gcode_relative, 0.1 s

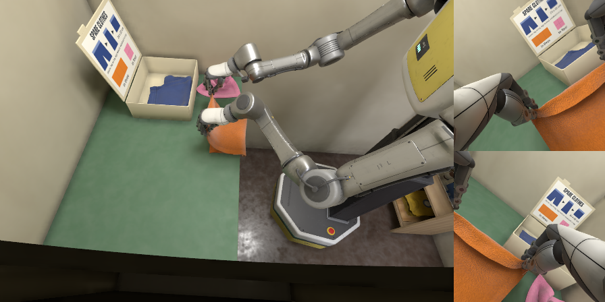R 744 -88 925, 21 5 -98, 95 23 21, 0, tips 17 42 135, 26 56 136, 6 55 136, -11 52 131. L 703 118 927, 21 3 -98, -97 -15 -21, 0, tips 17 -41 135, 26 -54 136, 6 -55 136, -11 -51 132. Base. Camera 520 609 1654, 10 -49 -87, -97 -25 3

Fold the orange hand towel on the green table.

T1 G91 G1 X-1.7 Y0.1 Z-0.6 A0.0 B0.3 C0.0 S0.0
T2 G91 G1 X-1.5 Y-0.5 Z-0.4 A0.0 B0.0 C0.0 S0.2
